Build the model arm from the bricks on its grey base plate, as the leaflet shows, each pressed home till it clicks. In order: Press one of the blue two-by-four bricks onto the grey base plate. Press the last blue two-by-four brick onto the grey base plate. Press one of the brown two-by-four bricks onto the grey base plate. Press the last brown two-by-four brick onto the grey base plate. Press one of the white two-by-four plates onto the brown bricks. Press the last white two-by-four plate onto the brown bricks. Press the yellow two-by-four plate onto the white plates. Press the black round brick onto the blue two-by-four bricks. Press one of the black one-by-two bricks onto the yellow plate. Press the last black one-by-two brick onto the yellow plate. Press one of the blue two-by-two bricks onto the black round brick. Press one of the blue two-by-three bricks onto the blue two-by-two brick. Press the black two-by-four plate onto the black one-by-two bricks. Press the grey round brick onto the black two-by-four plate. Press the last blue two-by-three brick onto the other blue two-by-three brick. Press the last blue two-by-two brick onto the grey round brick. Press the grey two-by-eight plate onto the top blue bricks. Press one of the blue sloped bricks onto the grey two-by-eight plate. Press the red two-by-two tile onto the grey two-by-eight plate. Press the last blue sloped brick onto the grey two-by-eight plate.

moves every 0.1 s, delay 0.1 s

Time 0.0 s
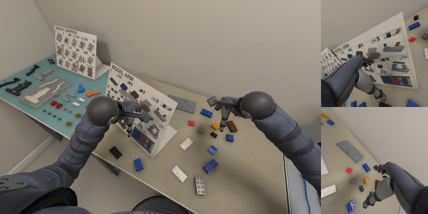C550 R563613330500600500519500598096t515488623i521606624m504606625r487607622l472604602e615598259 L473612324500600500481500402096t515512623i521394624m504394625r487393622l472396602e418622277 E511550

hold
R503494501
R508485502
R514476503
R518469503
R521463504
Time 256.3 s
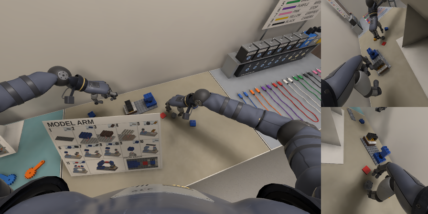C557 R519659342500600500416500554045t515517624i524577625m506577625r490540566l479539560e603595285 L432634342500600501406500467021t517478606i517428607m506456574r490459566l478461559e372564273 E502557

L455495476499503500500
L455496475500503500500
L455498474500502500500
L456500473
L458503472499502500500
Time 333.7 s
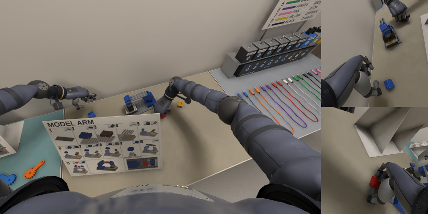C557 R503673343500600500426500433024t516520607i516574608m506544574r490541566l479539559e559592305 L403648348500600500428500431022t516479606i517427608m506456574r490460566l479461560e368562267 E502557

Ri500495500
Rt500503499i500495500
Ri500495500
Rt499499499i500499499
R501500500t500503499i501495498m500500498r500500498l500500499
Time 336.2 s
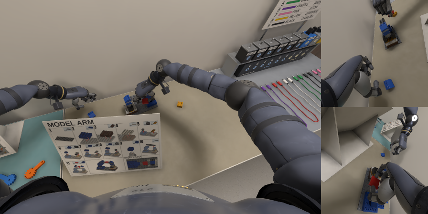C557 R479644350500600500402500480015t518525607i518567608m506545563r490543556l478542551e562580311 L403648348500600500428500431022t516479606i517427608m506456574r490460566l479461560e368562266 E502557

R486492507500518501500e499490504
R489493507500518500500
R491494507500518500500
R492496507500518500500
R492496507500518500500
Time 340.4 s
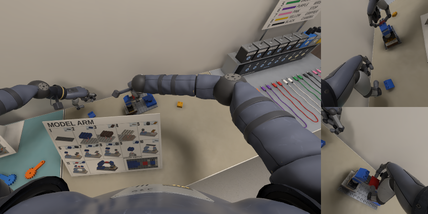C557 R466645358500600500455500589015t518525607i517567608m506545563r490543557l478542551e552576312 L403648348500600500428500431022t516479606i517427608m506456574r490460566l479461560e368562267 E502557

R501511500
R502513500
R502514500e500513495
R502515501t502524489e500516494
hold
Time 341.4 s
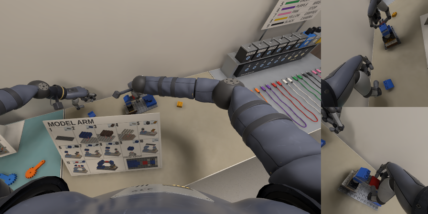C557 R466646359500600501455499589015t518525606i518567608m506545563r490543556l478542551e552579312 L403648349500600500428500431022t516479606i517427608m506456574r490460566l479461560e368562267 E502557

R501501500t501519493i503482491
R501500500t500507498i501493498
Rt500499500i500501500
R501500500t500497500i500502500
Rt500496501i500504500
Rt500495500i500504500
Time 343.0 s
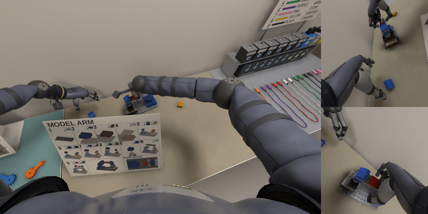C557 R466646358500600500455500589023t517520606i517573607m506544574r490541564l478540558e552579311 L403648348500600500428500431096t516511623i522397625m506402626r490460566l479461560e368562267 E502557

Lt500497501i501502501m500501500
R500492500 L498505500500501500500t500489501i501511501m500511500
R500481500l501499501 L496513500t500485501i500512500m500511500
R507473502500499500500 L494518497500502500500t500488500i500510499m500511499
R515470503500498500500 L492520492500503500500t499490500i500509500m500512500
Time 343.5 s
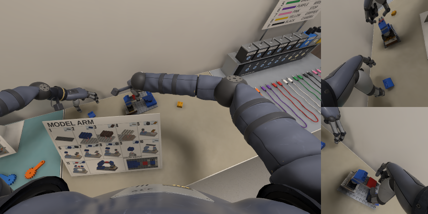C557 R466640358500600500455500589023t517520606i517573607m506544574r490541566l479539559e553577312 L402652348500600500427500432077t516499625i524407626m506406626r490460566l479461560e369563267 E502557

R529477506500497500500e529484505 L494517491t499488500i500512500m500512500
R543489508500495500500e541488501 L497514492501501500500t500488500i500512500m500512500
R551497509499495500500e547492496 L499508495t500495500i500501500m500500499
R552499509499495500500e545494493 L500503498t500502500i500501500m500501500
R551499508500496500500e544494490 Lt500501500i500501500m500501500
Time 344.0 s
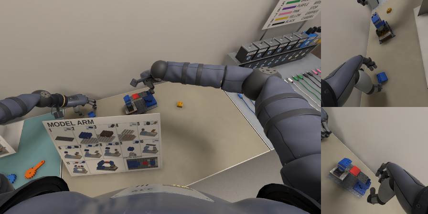C557 R487632362500600500449500586023t517520606i517573607m506544574r490540566l479539560e571570313 L399659345500600500425501434052t515486625i524419626m506419625r490460566l479461560e369567266 E502557

R551499505500496500500t500498500i500502500e542494488 Lt501494499i500506499m500506499r500500499l500500499
R551499503t498491506i498510507e542493485 Lt500496500i500503500m500503500r499500500l500501500
R552500503499498500500t498488513i498514515e540492483 Lt500494500i500503500m500503500l500500499
R552500503499498500500t499489513 Lt500501500i500500501m500500501r500500501l500500501
R552500503 Lt500501500
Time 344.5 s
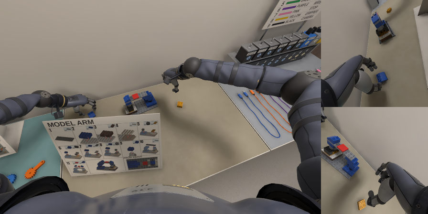C557 R515632365500600500444500583039t515511616i515586619m506544574r490540566l479539560e595567306 L399659344500600500425501434043t515482625i524424625m506423625r490460566l478461559e369567266 E502557

R548501502500499500500t499498503 Li500499500
R542502501
R534502501t500499501
R527502501e513495490
R516501501e508495494
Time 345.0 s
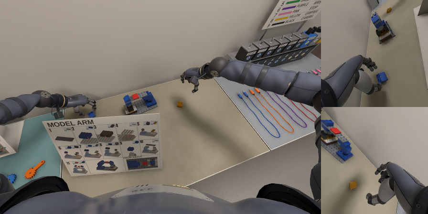C557 R538632366500600500443500582044t515506621i515588622m506544574r490540566l479539560e610565296 L399659344500600500425500434045t515483624i524423625m506423625r490460566l478461560e369567266 E502557

Rt499499500
R500500500
hold
hold
L500504500500501500500
L500509500
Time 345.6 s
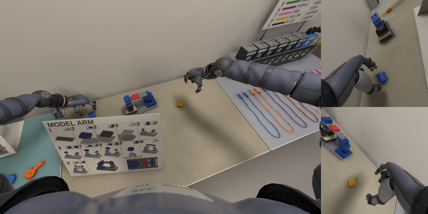C557 R541633366500600500443500582045t514505622i515588622m506544574r490540566l479539560e612563294 L399660345500600500425500434045t515483624i524423625m506423625r490460566l478461560e369567266 E502557

L500514500
L499516500499500501500e505507508
L500515500e505505508
L500509500
L500505499
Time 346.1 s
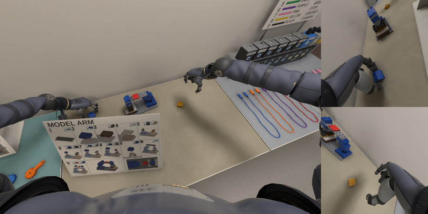C557 R541633366500600500443500582045t514505622i515588622m506544574r490540566l479539560e612563294 L399667345500600499424499435045t515483624i524423625m506423625r490460566l478461560e371570269 E502557

hold
L500500500
Lt500498500i500502500m500502500
Lt500495500i500505500m500505500
Lt500495500i500505500m500505500
Lt500495500i500505500m500505500
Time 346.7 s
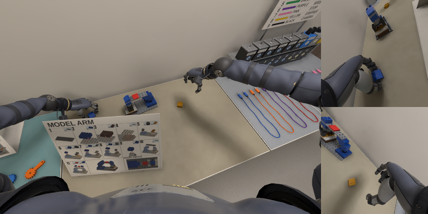C557 R541633366500600500443500582045t514505622i515588622m506544574r490540566l479539560e612563294 L399668345500600499424499435042t515482624i524425625m506425625r490460566l478461560e372571270 E502557

Lt500496500i500505500m500505500
Lt500496500i500505500m500505500
Lt500496500i500505500m500505500
Lt499500500i500506500m500505500
Lt500493499i500503499m500503499r500500499l501500499
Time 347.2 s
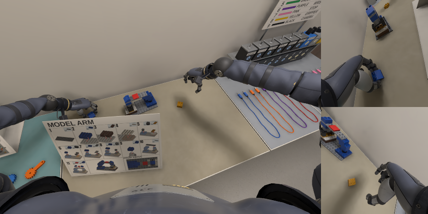C557 R541633366500600500443500582045t514505622i515588622m506544574r490540566l479539560e612563294 L399668345500600499424499435029t515476625i524432626m506432626r490460566l478461560e372571270 E502557

Lt501483496i499506498m500506497r500500497l501500497
Lt503473492i499509497m500509496
Li498511497m500510496r500500497l501500497
Lt502475492i498513496m499512495r500500497l501500497
Lm499513495r500500497
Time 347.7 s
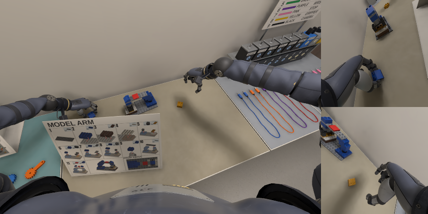C557 R541633366500600500443500582045t514505622i515588622m506544574r490540566l479539560e612563294 L399668345500600499424499435026t515474624i524433625m507433625r490460563l479461557e372571270 E502557

Lr500500497l500500498
Lr500500497l500500498
L500492500
L500480500m500512496r500499498l500499498
L506471503
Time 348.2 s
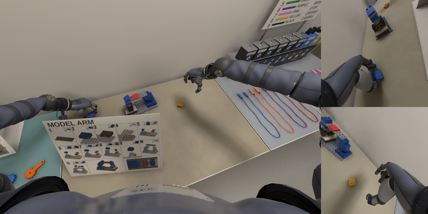C557 R541633366500600500443500582045t514505622i515588622m506544574r490540566l479539560e612563294 L399667344500600499424499435026t515474624i523433625m506433625r490460559l479461553e371570269 E502557

L515466507500499500500
L526467514500498500500r499499499l500499499
L535472519500497500500
L542476522500497500500e507490519
L543479521500496500500t503475492r500499499l500499499e510490524
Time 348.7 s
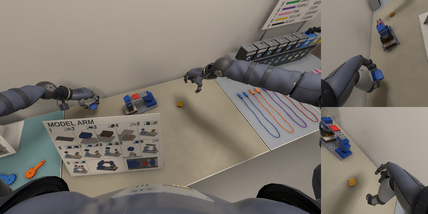C557 R541633366500600500443500582045t514505622i515588622m506544574r490540566l479539560e612563294 L409650350500600500426499433026t515474624i523433625m507433625r490459557l478459552e370563271 E502557

L545480520500496499500e512492525
L546481518500496499500e514492526
L547483517500496500500
L547484516500496500500
L549485515500494500500
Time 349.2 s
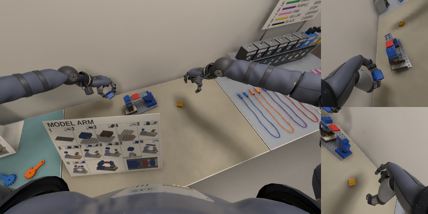C557 R541633366500600500443500582045t514505622i515588622m506544574r490540566l479539560e612563294 L434639361500600500431500428026t515474624i523433625m507433625r490458556l478458551e377558285 E502557

L549486514500492500500
L545488510500488500500
L538491506500484500500
L530494503500482500500e518502516
L523496501500481500500e514503512
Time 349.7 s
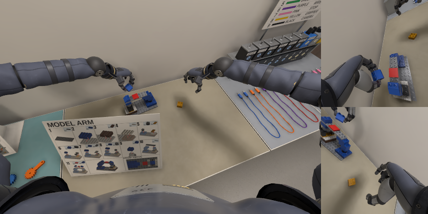C557 R541633366500600500443500582045t514505622i515588622m506544574r490540566l479539560e612563294 L458633367499600499446499416026t515474624i523433625m507433625r490458556l478458551e388557298 E502557

L518497500501481499500e513506510
L516499498501481499500
L513499498500482500500
L511500497500482500500
L510500496500482500500
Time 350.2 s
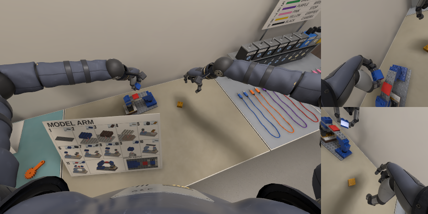C557 R541633366500600500443500582045t514505622i515588622m506544574r490540566l479539560e612563294 L469631367500600500478500402026t515474624i523433625m507433625r490458556l478458551e396560304 E502557

L509500496500482500500
L507501496500482500500e516504509
L507502496500482500500e518503510
L507502496500482501500
L507503495500482501500
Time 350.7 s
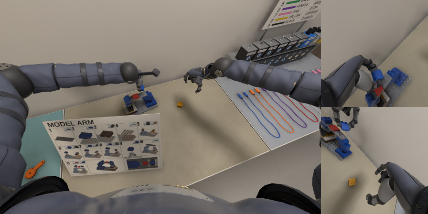C557 R541633366500600500443500582045t514505622i515588622m506544574r490540566l479539560e612563294 L473632365501600500513500401026t515474624i523433625m507433625r490458556l478458551e404563308 E502557

L507504496500483500500
L506505496500485500500
L504509497499489500500
L503514499500494500500
L501512499500497500500
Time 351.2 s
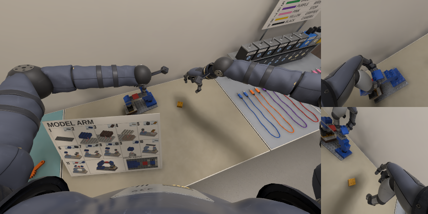C557 R541633366500600500443500582045t514505622i515588622m506544574r490540566l479539560e612563294 L476635363501600500541500409026t515474624i523433625m507433625r490458556l478458551e413568311 E502557

L500505499
hold
hold
L499502500500502500500
L497504501500503500500
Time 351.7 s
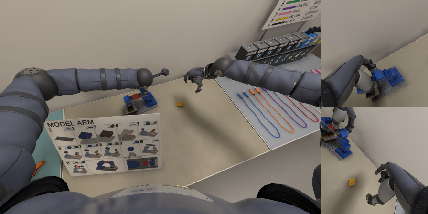C557 R541633366500600500443500582045t514505622i515588622m506544574r490540566l479539560e612563294 L477638363501600500543500410026t515474624i523433625m507433625r490458556l478458551e414570311 E502557

L497504501
L498502501
L499502500
L499502500i499512497m499513495r500499499
L499502500
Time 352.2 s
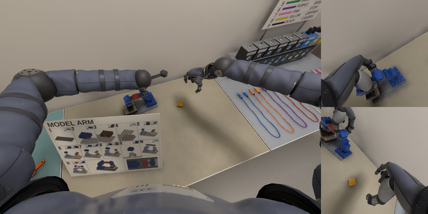C557 R541633366500600500443500582045t514505622i515588622m506544574r490540566l479539560e612563294 L476640363501600500541500409026t516474624i523433625m507433625r490458556l478458551e413570311 E502557

L499502500
L500502500
hold
hold
L499504500t503465485i498517494m499517492e501498501
L499506500t504460482i497520493m499520491
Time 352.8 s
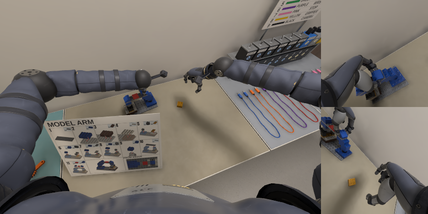C557 R541633366500600500443500582045t514505622i515588622m506544574r490540566l479539560e612563294 L476640364501600500541500409026t516474624i524433625m506434625r490457556l478458551e413570311 E502557

L499509500t504459482
L499512500
L499511500i498520493m498520491
L498512500
L498513500
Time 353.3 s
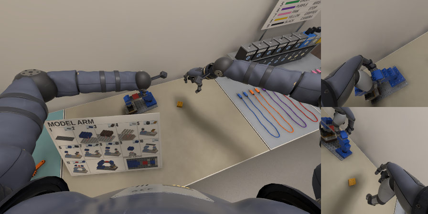C557 R541632367500600500443500582045t514505622i515588622m506544574r490540566l479539560e612563295 L475641365501600501541500409025t516474624i523434625m505434625r490457556l478458551e413571312 E502557

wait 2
L498509499
L498505500
L499502500
L499500500t503468488i498516495m501515494
L499500500t501489497i499505498m500505498
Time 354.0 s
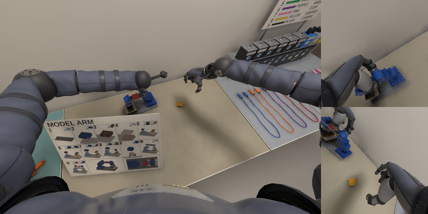C557 R541633366500600500443500582045t514505622i515588622m506544574r490540566l479539560e612563294 L476641364501600500541500409025t515474624i524434625m505434625r490457556l478458551e413570311 E502557

Lt500501500i500499500m500499500
L500500499t500502500i500498500m499498500
Lt500503500i500497500m499497500
Lt500503500i500496500m499496500
L500499500t500507500i500492500m500492500r500502504l500502504
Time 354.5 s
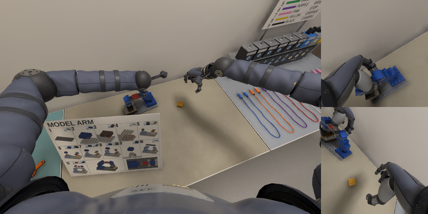C557 R541632366500600500443500582045t514505622i515588622m506544574r490540566l479539560e612563294 L475641363501600500541500409032t515477624i523430625m504431625r490457556l478458551e413570311 E502557

Lt500505500i500495500m502495500r500501503l500501503
Lt500503500m502497500r500502507l501502506
Lr500501504
Lt500499500l500500503
Lr500500502l500500502
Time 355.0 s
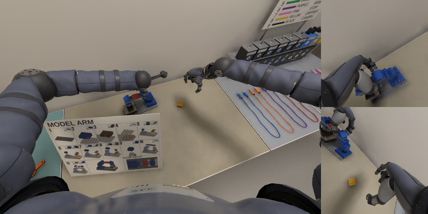C557 R541633366500600500443500582045t514505622i515588622m506544574r490540566l479539560e612563294 L475640364501600500541500409042t515482624i523425625m506425625r490460562l479460557e413570311 E502557

Lr500500502l500500502
Lr500500502
Lr500500502
L500493500r500500502
L500482500l501500501
L494474498e491485500
L485471494e482482496
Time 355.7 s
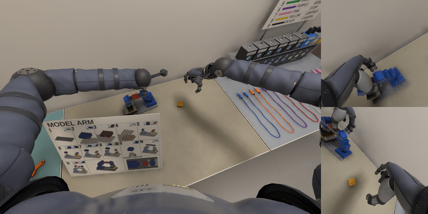C557 R541633366500600500443500582045t514505622i515588622m506544574r490540566l479539560e612563294 L475637364501600500541500409042t515482624i523425625m506425625r490460566l479461559e412569311 E502557

L471476489e471483489
L459485484
L452491482t500509500i500492500m500491500
L451493482t500513500i500487500m500487500
L451493482
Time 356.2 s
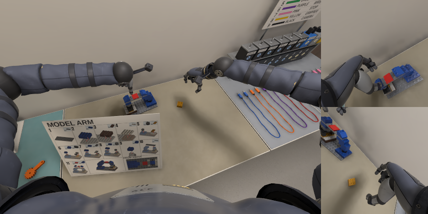C557 R541632366500600500443500582045t514505622i515588622m506544574r490540566l479539560e612563294 L458626357501600500541500409045t515483624i523423625m506423625r490460566l479461560e395561303 E502557

L452493481e462489463
L454493482499500501500e467489463
L458494484e472491464
L465495487e478493468
L473496490e485495475
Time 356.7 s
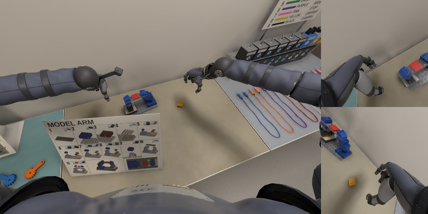C557 R541633366500600500443500582045t514505622i515588622m506544574r490540566l479539560e612563294 L433622347500600500541500409067t515494624i523412625m506412625r490460566l479461560e376556283 E502557

L483498494e491497484
L493499498e496499493
Le499498499
hold
hold
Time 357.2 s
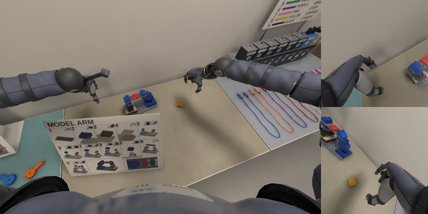C557 R541633366500600500443500582045t514505622i515588622m506544574r490540566l479539560e612563294 L425621344500600499541499409067t515494624i523412625m506412625r490460566l479461560e371555275 E502557

hold
hold
hold
hold
hold
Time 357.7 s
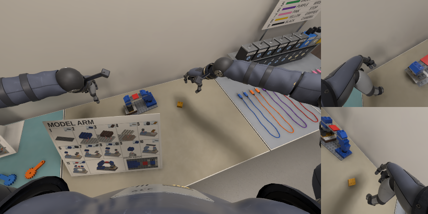C557 R541633366500600500443500582045t514505622i515588622m506544574r490540566l479539560e612563294 L425621344500600499541499409067t515494624i523412625m506412625r490460566l479461560e371554275 E502557

hold
hold
hold
hold
hold
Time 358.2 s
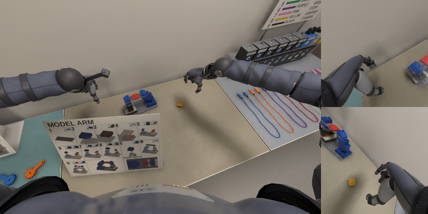C557 R541633366500600500443500582045t514505622i515588622m506544574r490540566l479539560e612563294 L425621344500600499541499409067t515494624i523412625m506412625r490460566l479461560e371554275 E502557

done
